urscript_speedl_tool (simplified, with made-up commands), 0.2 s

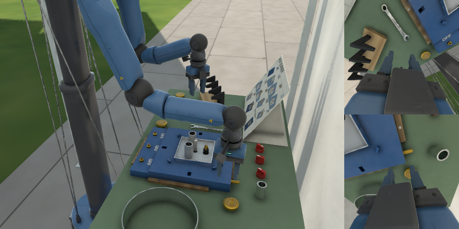R 178 678 724, 0 100 0, 94 0 -33, 44. L 105 586 1165, 0 100 0, -91 0 -42, 44. Base. Camera 768, -1 52 85, 100 1 0

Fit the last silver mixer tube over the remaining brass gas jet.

right: speedl(in_tool([0.000, 0.000, 0.000, 0.00, 0.00, 0.00]), a=5)
right: rq_move(136)
left: speedl(in_tool([0.000, 0.000, 0.000, 0.00, 0.00, 0.00]), a=5)
left: rq_move(135)
set_base([-0.008, -0.153, 0.50])
